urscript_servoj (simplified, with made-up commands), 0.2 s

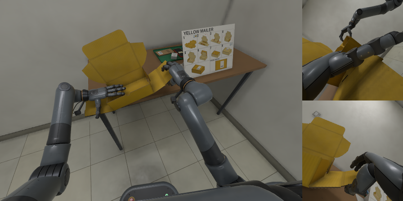R joints 3 15 -15 126 3 -40 13, 603 -149 897, 71 20 -67, 65 19 74, 53, tips 15 11 124, 27 80 125, 6 81 125, -16 82 121. L joints 23 18 7 85 84 -84 -80, 609 159 744, 28 -51 -81, -4 84 -55, 96, tips 123 0 32, 33 -139 101, 6 -155 99, -22 -141 100. Torso joints 507. Base. Head -7 49. Camera 125 -10 1259, 66 -8 -75, -12 -99 0
right: servoj([0.0500, 0.2615, -0.2625, 2.2043, 0.0497, -0.7028, 0.2255])
right: rq_move(115)
right: set_thumb([0.015, 0.011, 0.124])
right: set_index([0.027, 0.080, 0.125])
right: set_middle([0.006, 0.081, 0.125])
right: set_ring([-0.016, 0.082, 0.121])
left: servoj([0.4040, 0.3172, 0.1299, 1.4870, 1.4648, -1.4697, -1.3925])
left: rq_move(0)
left: set_thumb([0.123, 0.000, 0.032])
left: set_index([0.033, -0.139, 0.101])
left: set_middle([0.006, -0.155, 0.099])
left: set_ring([-0.022, -0.141, 0.100])
set_torso([0.507])
set_base([0.000, 0.000, 0.0000])
set_head([-0.1201, 0.8491])

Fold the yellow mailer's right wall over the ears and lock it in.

right: servoj([0.0746, 0.2244, -0.3289, 2.2047, -0.0301, -0.7008, 0.2668])
right: rq_move(119)
right: set_thumb([0.017, 0.014, 0.124])
right: set_index([0.027, 0.081, 0.125])
right: set_ring([-0.016, 0.081, 0.121])
left: servoj([0.3915, 0.3062, 0.1170, 1.4776, 1.4447, -1.4496, -1.4305])
left: set_index([0.032, -0.135, 0.105])
left: set_middle([0.006, -0.155, 0.100])
left: set_ring([-0.022, -0.139, 0.103])
set_torso([0.505])
set_base([0.000, 0.000, -0.0002])
